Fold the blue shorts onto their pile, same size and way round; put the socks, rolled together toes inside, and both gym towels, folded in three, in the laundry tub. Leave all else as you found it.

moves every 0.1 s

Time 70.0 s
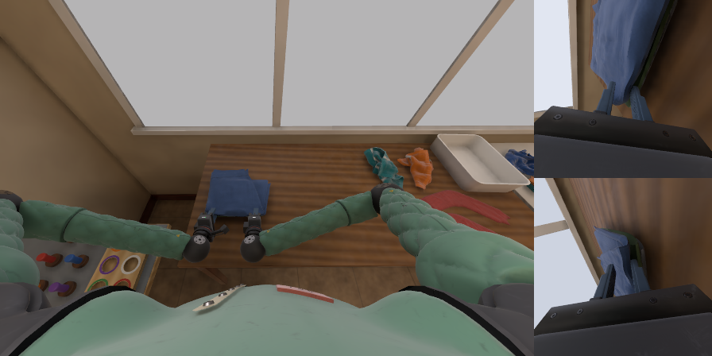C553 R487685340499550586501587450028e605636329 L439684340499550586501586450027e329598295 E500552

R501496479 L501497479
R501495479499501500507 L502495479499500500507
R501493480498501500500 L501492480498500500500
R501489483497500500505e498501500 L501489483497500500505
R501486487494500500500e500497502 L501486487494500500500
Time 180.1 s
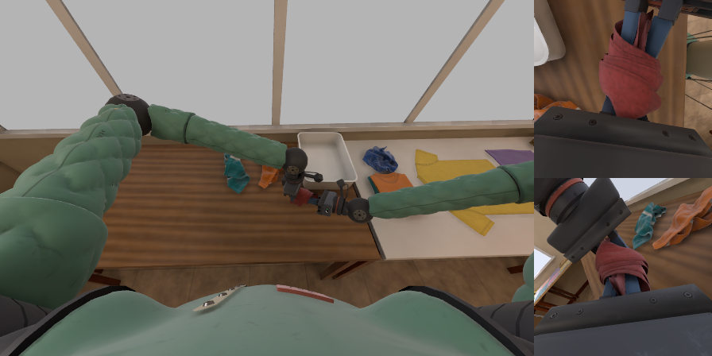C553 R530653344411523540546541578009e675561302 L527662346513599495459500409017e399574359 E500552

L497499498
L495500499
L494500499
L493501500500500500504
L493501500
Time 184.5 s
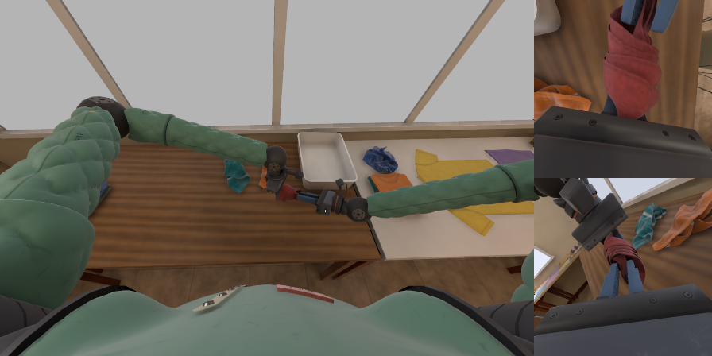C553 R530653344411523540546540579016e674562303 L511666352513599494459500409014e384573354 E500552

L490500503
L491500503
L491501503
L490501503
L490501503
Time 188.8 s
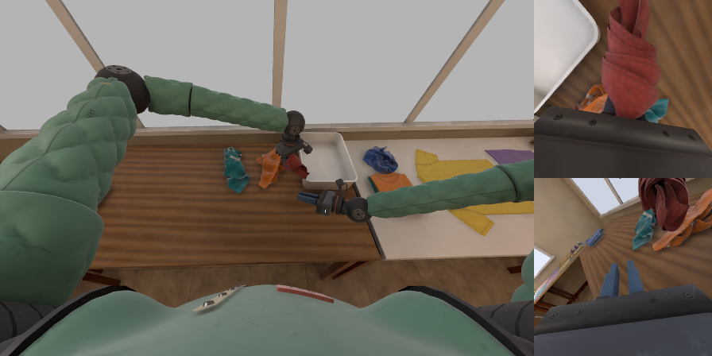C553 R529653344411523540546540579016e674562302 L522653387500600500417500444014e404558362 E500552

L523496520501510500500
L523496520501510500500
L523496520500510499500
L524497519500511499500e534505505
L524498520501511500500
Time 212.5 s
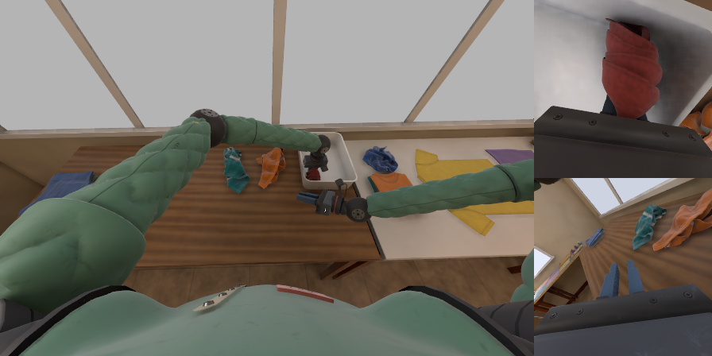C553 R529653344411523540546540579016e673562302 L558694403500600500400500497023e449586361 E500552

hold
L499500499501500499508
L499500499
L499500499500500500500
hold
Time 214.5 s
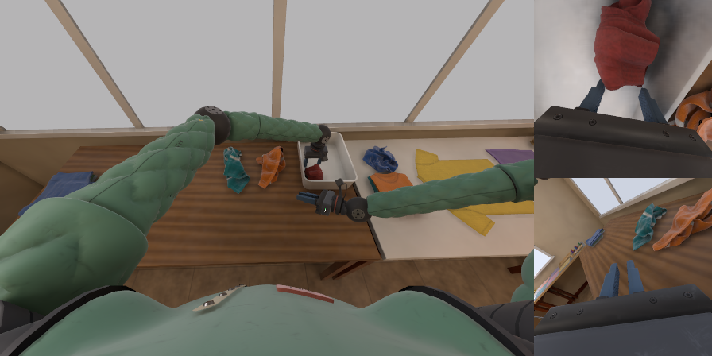C553 R529653344411523540546540579016e673562302 L559687414500600500400500497057e453584361 E500552

L499479503
L499478501e507492501
L499479499
L498478498
L497479498
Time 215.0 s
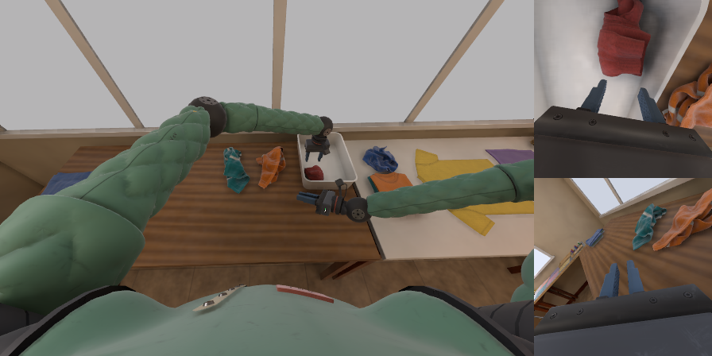C553 R529653344411523540546540579016e673562302 L559677415500600500400500497056e451578363 E500552

L496478498500499500503
L496479497
L496479497e502492501
L496479496
L496479496
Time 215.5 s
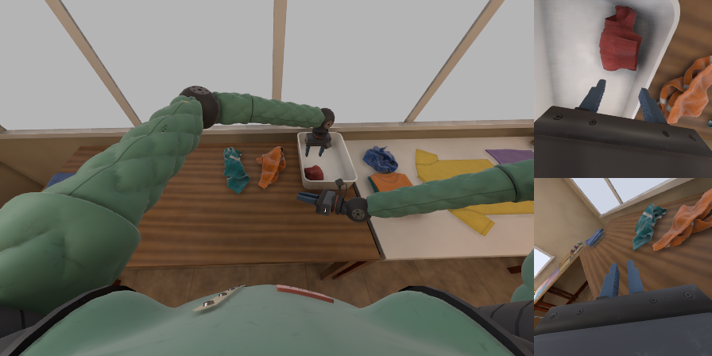C553 R529653344411523540546540579016e674562302 L557667414500600500400500497059e447571365 E500552

L496479496
L495480496
L496483496
L497488497
L499493498
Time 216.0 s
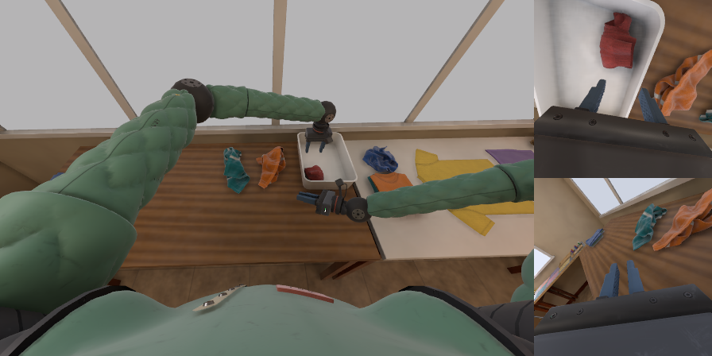C553 R529653344411523540546540579016e674562302 L556659413500600500400500497059e443567366 E500552

hold
hold
hold
L500502501500500499497
L502506504500499499493
L504510507e520511497
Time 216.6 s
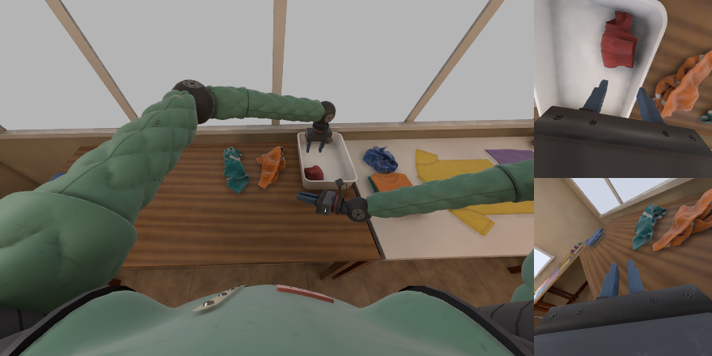C553 R529653344411523540546540579016e674562302 L557660414500600500400500496052e444568365 E500552

L506513508500498500495
L506514509500498500500
L505516509500497500496
L505515509501497500500
L505515509501497500494
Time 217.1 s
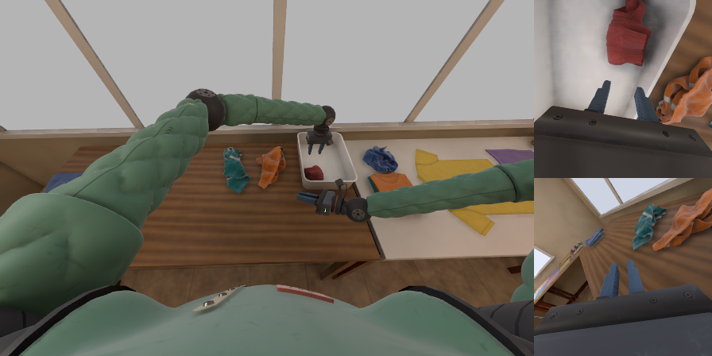C553 R529653344411523540546540579016e673562302 L560669419500600500400500492043e452573364 E500552

L505516508
L505516506500498500495
L503517504500497500500
L501518502501497500500e522517493
L501518500501498500500e520516492
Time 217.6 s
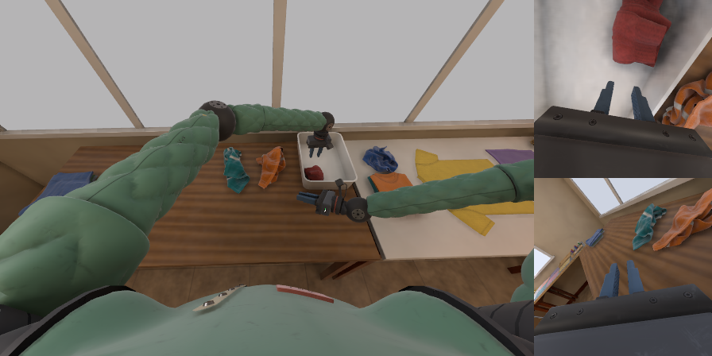C553 R529653344411523540546540579016e673562302 L562679423500600500401500487032e458580361 E500552

L500518500e520517492
L499520499
L499518499
L500518498
L500518498500500500497
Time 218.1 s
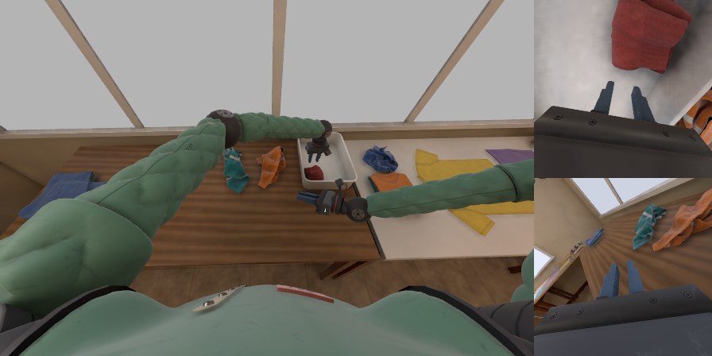C553 R529653344411523540546540579016e673562302 L563689423500600500401500486032e462587359 E500552

L499516495500500500497
L498511491
L497506485
L497501481e500503498
L497498478e499499500
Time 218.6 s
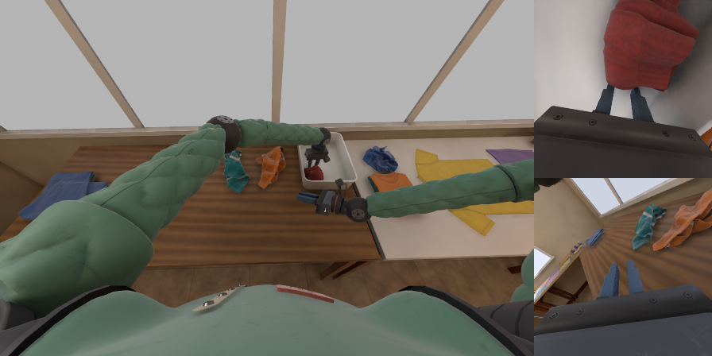C553 R529653344411523540546540579016e673562302 L562696417500600500401500486029e460590359 E500552

L497498478
L497499478
L497498481
L498496491
L499494504
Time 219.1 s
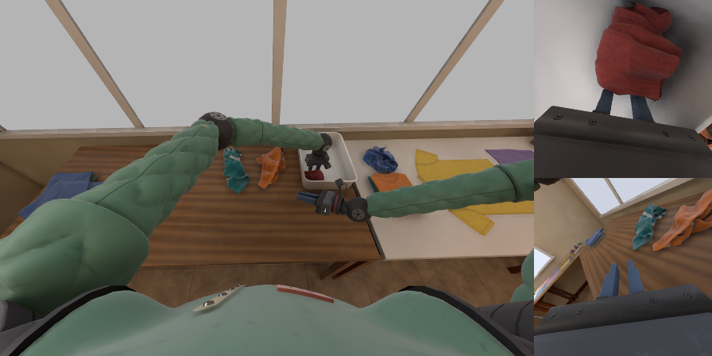C553 R529653344411523540546540579016e673562302 L562695409500600500401500486029e456588360 E500552

L500492513
L500489515500500500503
L499484511
L498479506501500500504
L497478501e503492501
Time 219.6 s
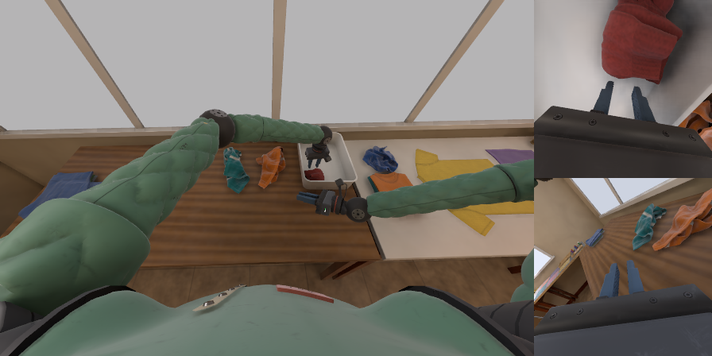C553 R529653344411523540546540579016e673562302 L561689415500600500401500486033e456585361 E500552

L497478500e504492501
L497477500e504493501
L498478500500500500505e505493501
L497478499499501500500
L496478497499503500503
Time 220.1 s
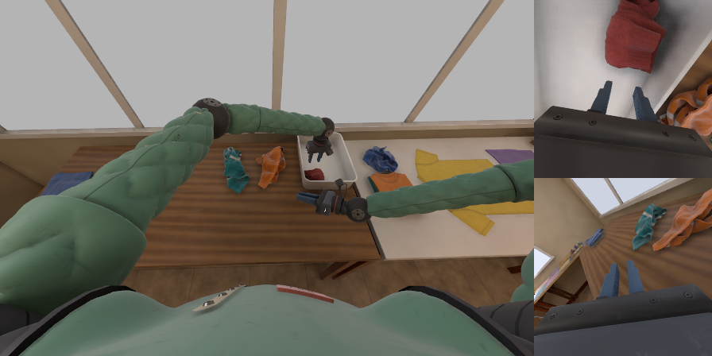C553 R529653344411523540546540579016e673562302 L561678415500600500401500487038e453578363 E500552

L495478494500503500500
L495479491500503499503
L495480490500503499500
L495481490500503500500
L495481488e501491502
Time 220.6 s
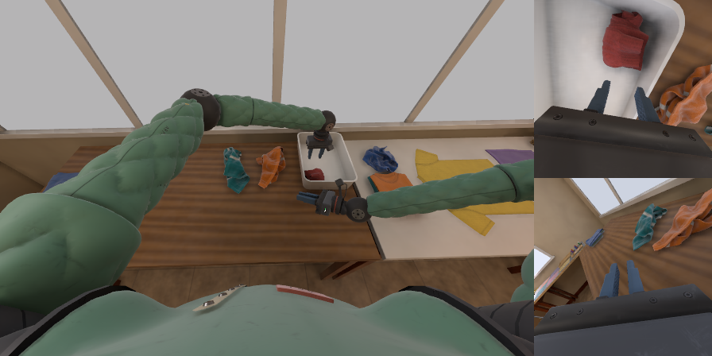C553 R529653344411523540546540579016e674562302 L559668411500600500400500493044e447572365 E500552

L494482488500502500505
L494481488500503500500
L495483488
L496485491500502500500
L496489493
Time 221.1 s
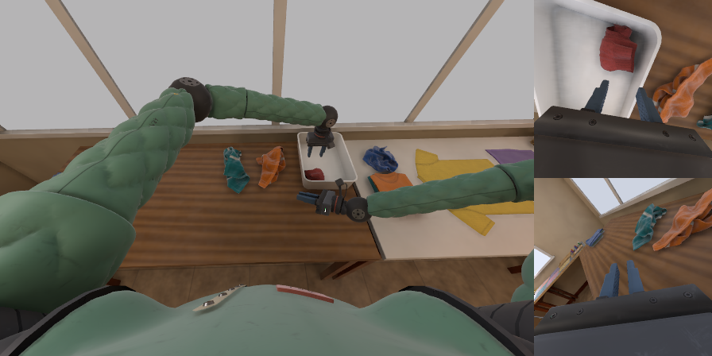C553 R529653344411523540546540579016e674562302 L557660406500600500400500497049e442566366 E500552

L497494496
hold
hold
L492497499500497500500
L483494500500494500500
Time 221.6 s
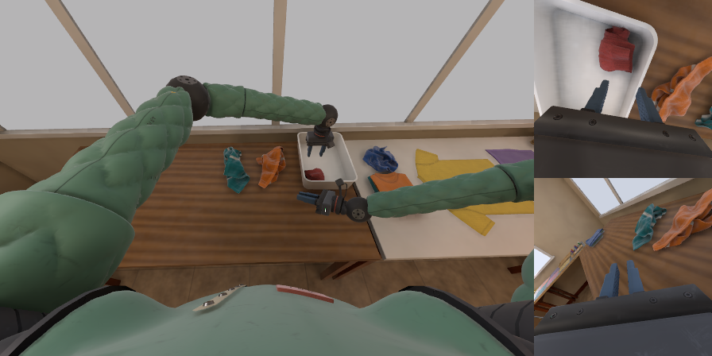C553 R529653344411523540546540579016e673562302 L555658405500600500400500495049e440565366 E500552

L474492501500492500500e483497500
L467491502500489500500e478495500
L465491502500488500500
L465491502500488500500
L466490502500488500500
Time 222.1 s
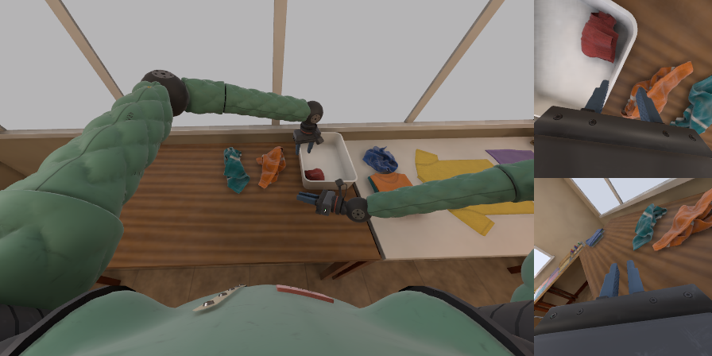C553 R529653344411523540546540579016e674562302 L540655407500600500403500476049e425561366 E500552

L467490502500488500500e478498498
L466491502500489500500e476495497
L465491502500489500500
L465491502499488500500
L467490502499489500500
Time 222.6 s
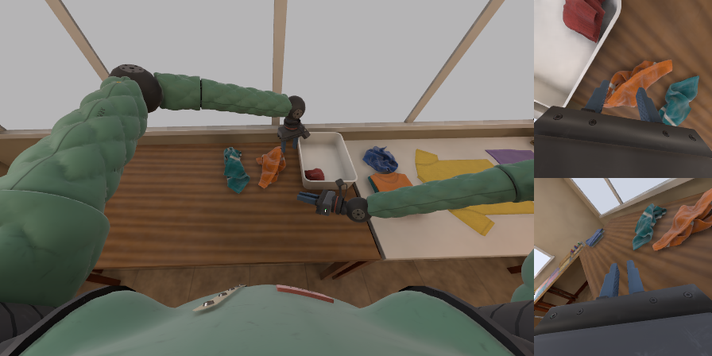C553 R529653344411523540546540579016e674562302 L522651408500600500410500456049e409557363 E500552

L473492502500491500500
L481494501500494500500
L491497499500497500500
hold
hold
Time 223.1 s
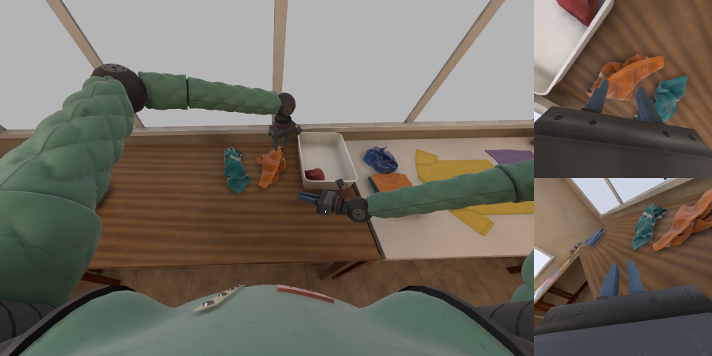C553 R530653344411523540546540579016e674562302 L514649409500600500415500448049e402557362 E500552

hold
L489499499500497500500e500501500
L479499498500494500500e492499498
L469499497500490500500
L463500495500488500500
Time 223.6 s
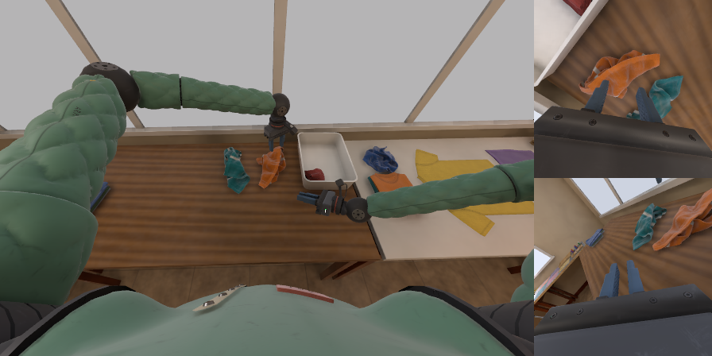C553 R529654344411523540546540579016e674562302 L507649408500600500419500441049e395555360 E500552

L460499497500487500500
L461500496500487500500e474503490
L462501495500487500500e476502490
L461501495500486500500e475501489
Re496500506 L461502495500486500500
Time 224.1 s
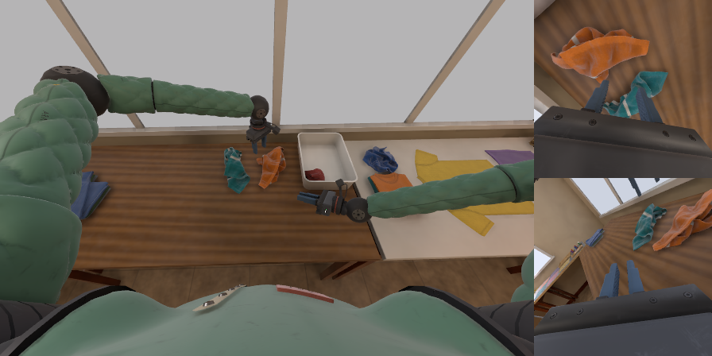C553 R530653344411523540546540579016e675562302 L487650407500600500437500423049e378554353 E500552

L461503495500486500500
L460502495500486500500
L459505494500487500500
L460505494500487500500
L462507493500488500500e479504486
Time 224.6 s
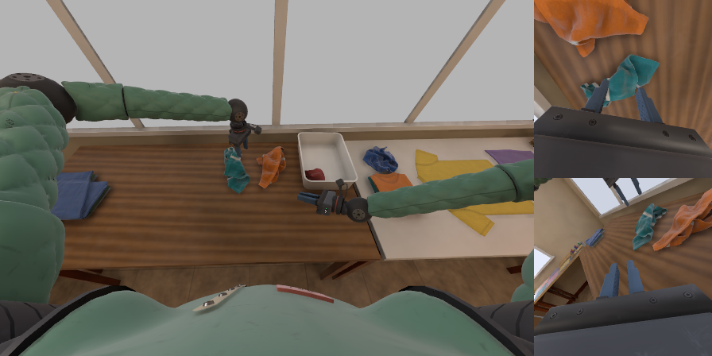C553 R530653344411523540546540579016e675561302 L467653404500600500458501409049e363555344 E500552

L462509493500488501500
L463510492500488500500
L463512492500487500500
L464513492500488500500e482507485
L472511493499490500500
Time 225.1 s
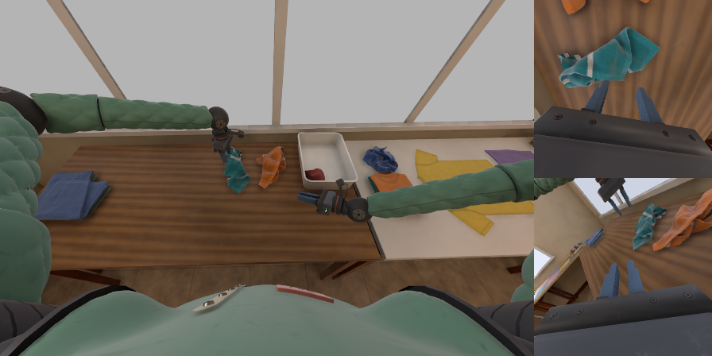C553 R530653344411523540546540579016e675561303 L448659401500600500479500402049e350557334 E500552

L481507495500493500500
L490503497500496500500
hold
hold
hold
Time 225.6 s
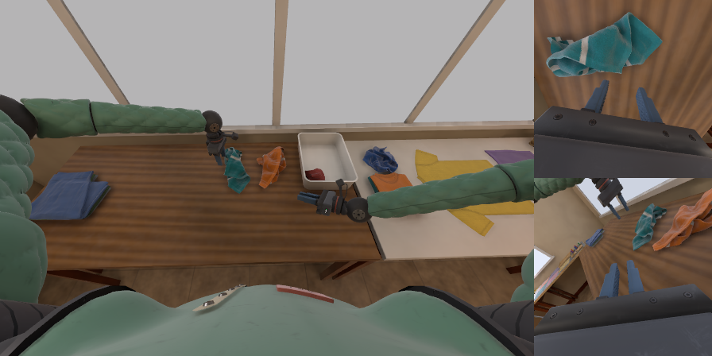C553 R530654344411523540546540579016e675562303 L443662399500600500486500401049e347558331 E500552

hold
L498501495504501500500
L497504491507502499500
L496506486511502497500
L496508484514502497500
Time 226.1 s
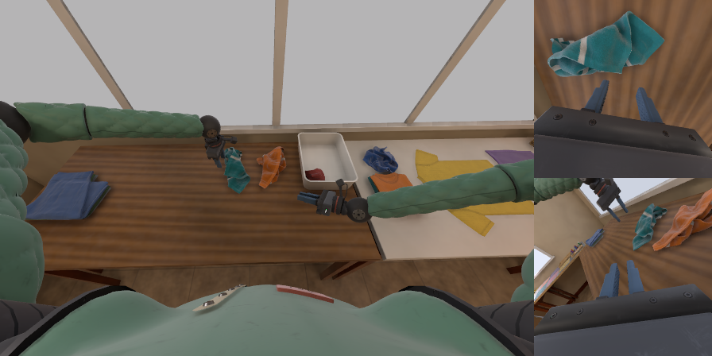C553 R530654344411523540546540579016e675562302 L442663396502600509484510402049e343559327 E500552

L495509484515503497500
L496509485515503496503
L497508488515503496500e488510485
L498509489515503497500
L499508492515503497500
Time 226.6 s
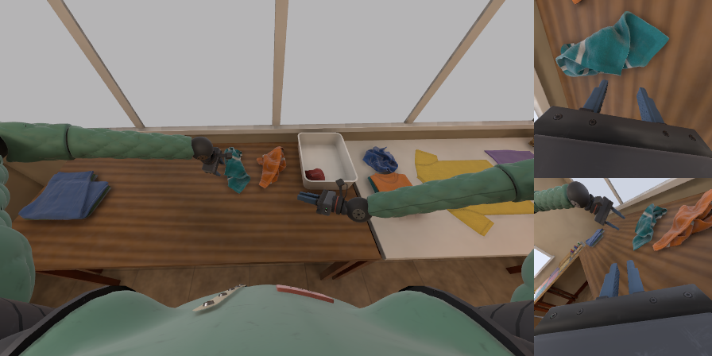C553 R530653345411523540546540579016e675562303 L441668390508593536480537409052e334564317 E500552

L499509494515503497500
L500509497515503496500
L500509498515503496500
L501512500515503496500
L501514503515502496500
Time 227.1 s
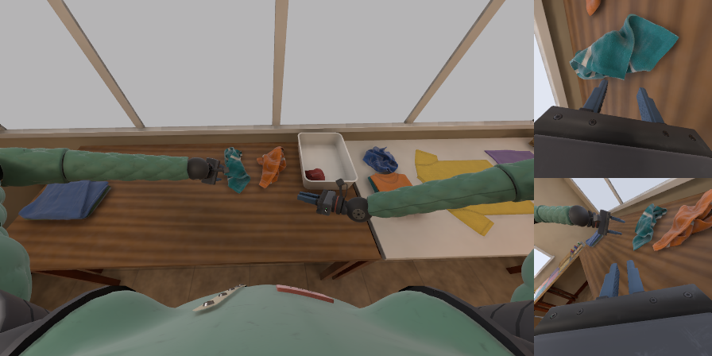C553 R530653345411523540546540579016e675562303 L441674389516579559479561424052e329575308 E500552

L502515505515502495500
L504516506515502495500
L505516509515502496500
L506515511515502496500e508531496
L505512510512502496500e508525498
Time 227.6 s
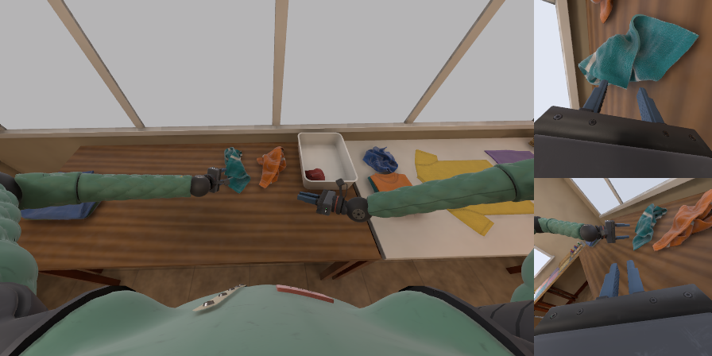C553 R530653345411523540546540579016e675562303 L443683394524560577482580443052e330591302 E500552

L503508509508501497500
hold
L501500501502500500500
hold
hold
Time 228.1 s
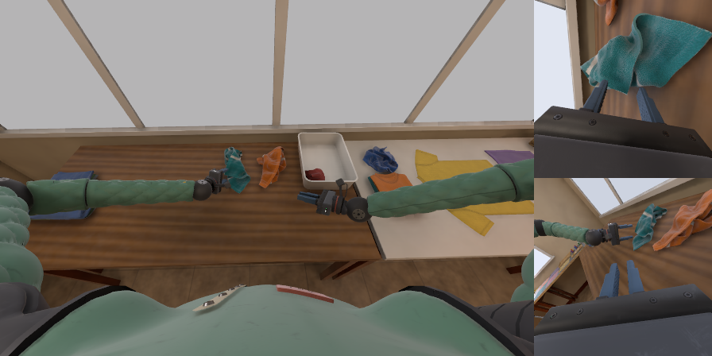C553 R530653345411523540546540579016e675561303 L444685396526553581483585450052e331595301 E500552

hold
hold
hold
L501499499
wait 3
L500500500
L500502502
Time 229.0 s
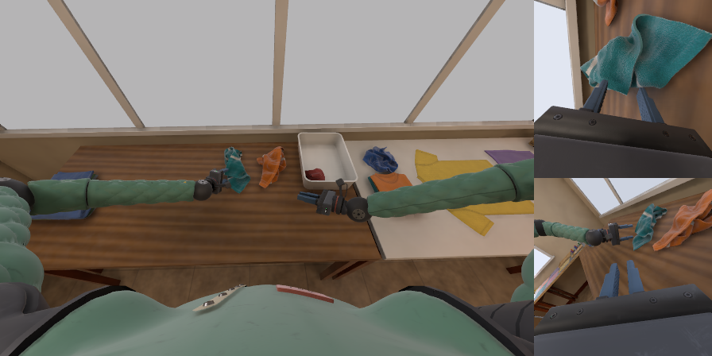C553 R530653345411523540546540579016e675561303 L444686397526553581483585450052e331595302 E500552

L501503504
L502503506
L503502507
L503501507
L502500507
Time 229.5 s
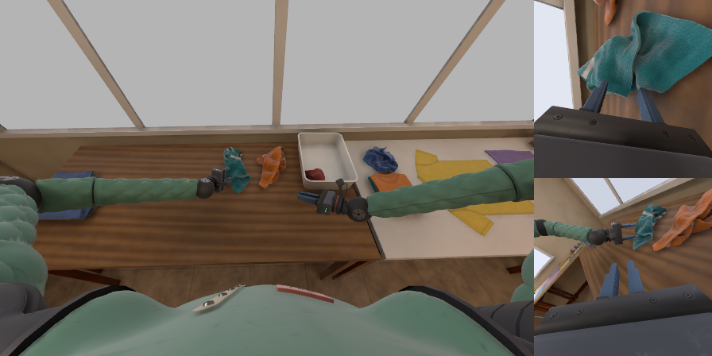C553 R530653345411523540546540579016e675561303 L446688400526553581483585450052e333597304 E500552

L502500508
L502500508
L503500507
L503499507
L502499508
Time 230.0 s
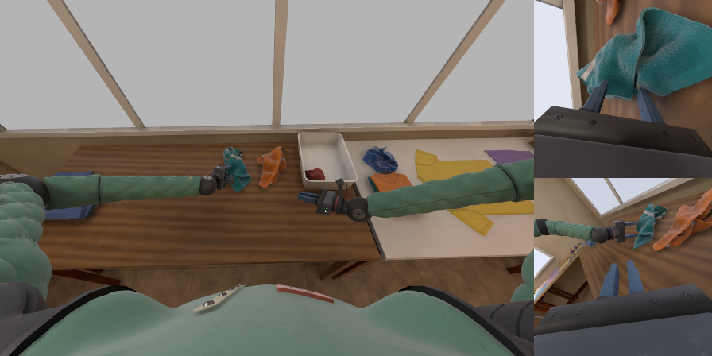C553 R530653345411523540546540579016e675561303 L447688405526553581483585450052e336598306 E500552

L502499508
L503499507
L503499505e507499510
L501499504
hold
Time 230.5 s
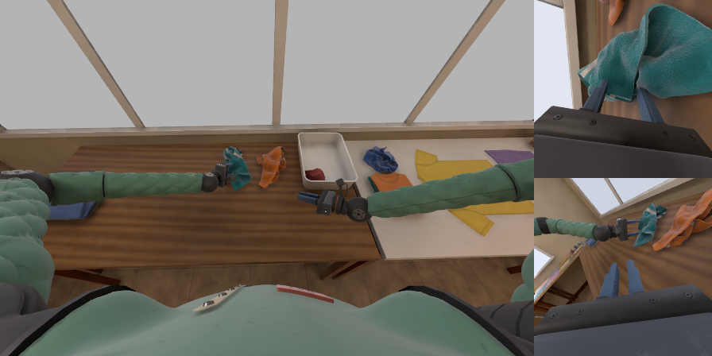C553 R530653345411523540546540579016e675561303 L448688408526553581483585450052e337597309 E500552

hold
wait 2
L500498500500500500497
L500497500500500500490
L501497501
L500498501500500500492
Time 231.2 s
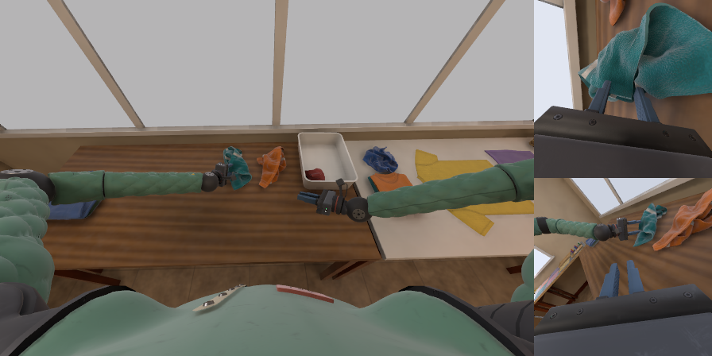C553 R530653345411523540546540579016e675561303 L448688409526553581483585450042e338597310 E500552

L500500502
L500501501500500500492
L501501501
L500501500500500499492
L500502499
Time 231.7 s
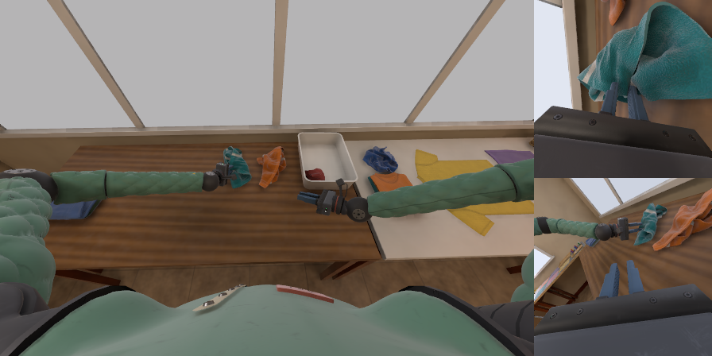C553 R530653345411523540546540579016e675561303 L448689410527553580483585449018e338598310 E500552

L499502499500500500492
L500502499
L500502498501500500496
L499502497
L499501498500500500500
